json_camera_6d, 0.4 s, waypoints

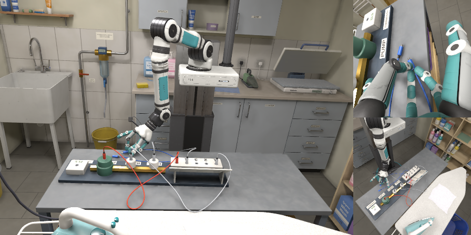R -243 161 1298, -68 73 -5, 56 57 60, 7, tips 0 -10 144, 99 -32 140, 9 9 145, -9 9 145, -99 -33 140. Base. Camera 706, 6 -91 -40
{"arm": {"position": [-0.243, 0.161, 1.298], "rotation": [-0.469, -0.378, 0.799, 0.563, 0.569, 0.599], "gripper": 0.007, "thumb": [0.000, -0.010, 0.144], "index": [0.099, -0.032, 0.140], "middle": [0.009, 0.009, 0.145], "ring": [-0.009, 0.009, 0.145], "little": [-0.099, -0.033, 0.140]}, "base": [0.000, 0.000, 0.000]}

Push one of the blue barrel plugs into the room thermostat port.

{"arm": {"position": [-0.242, 0.139, 1.289], "rotation": [-0.469, -0.378, 0.799, 0.563, 0.569, 0.600], "gripper": 0.000, "thumb": [0.000, -0.010, 0.144], "index": [0.098, -0.032, 0.140], "middle": [0.005, 0.008, 0.144], "ring": [-0.006, 0.008, 0.144], "little": [-0.098, -0.032, 0.141]}, "base": [0.000, 0.000, 0.000]}
